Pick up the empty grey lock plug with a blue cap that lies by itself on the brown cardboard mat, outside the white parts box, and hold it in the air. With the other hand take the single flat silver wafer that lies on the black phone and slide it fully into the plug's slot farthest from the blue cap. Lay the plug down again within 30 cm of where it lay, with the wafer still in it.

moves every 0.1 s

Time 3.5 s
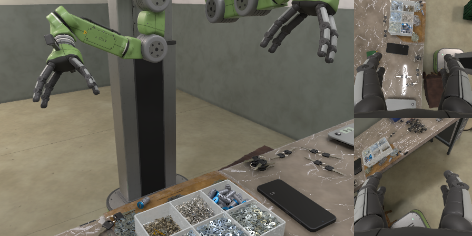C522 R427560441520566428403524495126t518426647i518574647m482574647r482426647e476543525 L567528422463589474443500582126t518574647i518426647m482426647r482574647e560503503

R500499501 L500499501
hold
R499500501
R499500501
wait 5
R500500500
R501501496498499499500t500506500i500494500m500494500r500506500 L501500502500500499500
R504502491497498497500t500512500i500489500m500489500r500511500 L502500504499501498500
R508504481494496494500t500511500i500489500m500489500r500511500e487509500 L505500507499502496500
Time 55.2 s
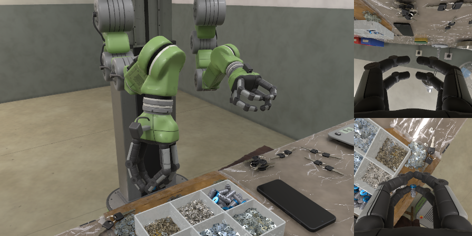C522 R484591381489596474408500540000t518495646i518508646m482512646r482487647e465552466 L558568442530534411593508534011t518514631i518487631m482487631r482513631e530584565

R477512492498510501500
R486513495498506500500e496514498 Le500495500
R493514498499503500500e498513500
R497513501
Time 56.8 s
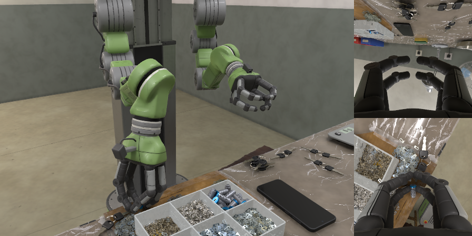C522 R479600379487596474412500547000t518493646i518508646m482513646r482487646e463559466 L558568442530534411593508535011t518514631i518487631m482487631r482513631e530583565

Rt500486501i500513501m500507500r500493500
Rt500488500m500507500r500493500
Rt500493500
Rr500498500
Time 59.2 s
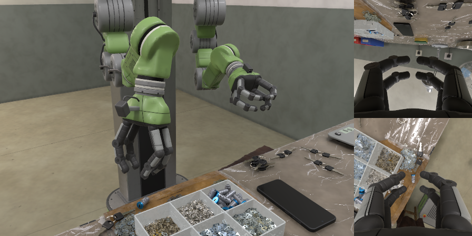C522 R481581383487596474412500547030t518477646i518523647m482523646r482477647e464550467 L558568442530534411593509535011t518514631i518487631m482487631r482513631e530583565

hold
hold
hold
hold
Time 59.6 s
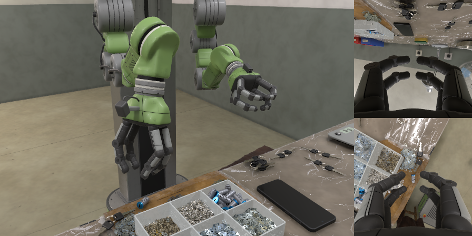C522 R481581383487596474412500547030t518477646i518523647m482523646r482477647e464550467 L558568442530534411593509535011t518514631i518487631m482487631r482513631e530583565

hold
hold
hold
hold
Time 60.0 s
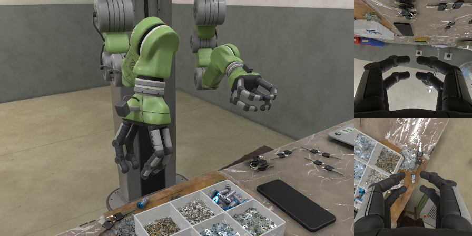C522 R481581383487596474412500547030t518477646i518523647m482523646r482477647e464550467 L558568442530534411593509535011t518514631i518487631m482487631r482513631e530583565

hold
hold
hold
hold
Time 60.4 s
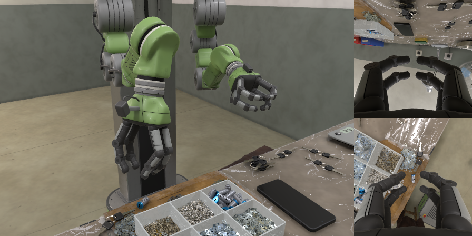C522 R481581383487596474412500547030t518477646i518523647m482523646r482477647e464550467 L558568442530534411593509535011t518514631i518487631m482487631r482513631e530583565

hold
hold
hold
hold
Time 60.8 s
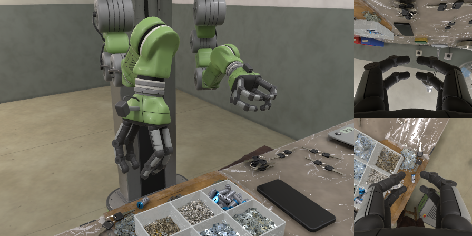C522 R481581383487596474412500547030t518477646i518523647m482523646r482477647e464550467 L558568442530534411593509535011t518514631i518487631m482487631r482513631e530583565

hold
hold
hold
hold
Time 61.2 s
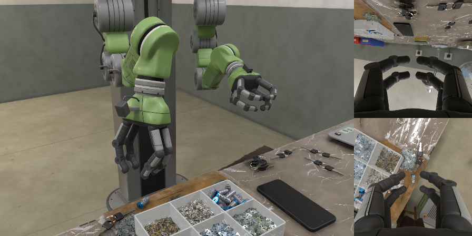C522 R481581383487596474412500547030t518477646i518523647m482523646r482477647e464550467 L558568442530534411593509535011t518514631i518487631m482487631r482513631e530583565

done
